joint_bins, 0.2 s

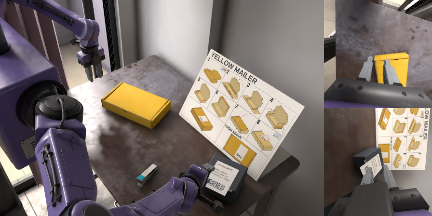R joints 76 116 62 127 -110 4 -92, 398 -419 139, 81 24 -53, 52 12 85, 30. L joints 107 57 55 123 -71 -81 -4, 411 215 142, 0 0 -100, 100 0 0, 30. Torso joints 775. Base. Camera -109 -792 957, 49 56 -67, 75 -66 0

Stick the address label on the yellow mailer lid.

111 128 130 121 106 161 129 81 128 128 128 129 128 128 128 81 128 128 128 128
